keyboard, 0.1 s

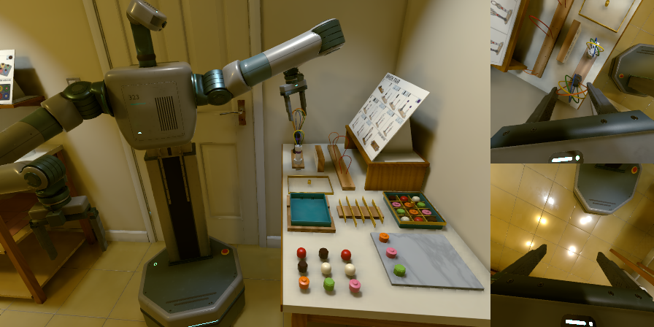R -516 557 602, 0 100 0, 98 0 18, 128. L 238 423 1338, 16 98 -6, -87 12 -48, 73. Base. Camera 635, -3 45 89, 100 6 0

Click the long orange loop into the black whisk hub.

L> f1 x10
